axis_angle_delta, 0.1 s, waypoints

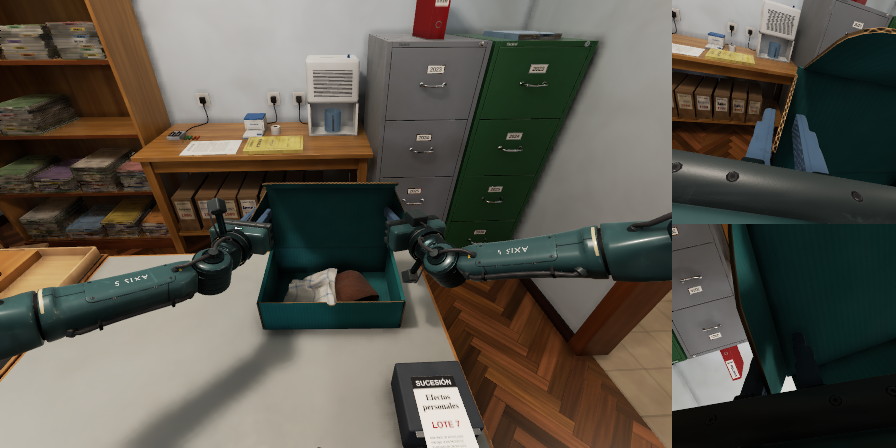R 676 -167 225, 97 21 -11, -21 98 2, 20. L 679 137 227, 97 -22 -11, -23 -97 0, 20. Base. Head -3 36. Camera 117 -5 596, 81 -4 -58, -5 -100 0

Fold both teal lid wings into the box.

right position: -0.1 0.6 0.0; rotation: 0.00 -0.01 -1.00 7.3; gripper: 0.8
left position: 0.0 -0.6 0.0; rotation: 0.01 -0.01 1.00 7.3; gripper: 0.7
base: 0.0 0.0 0.0
head: 0.0 0.2
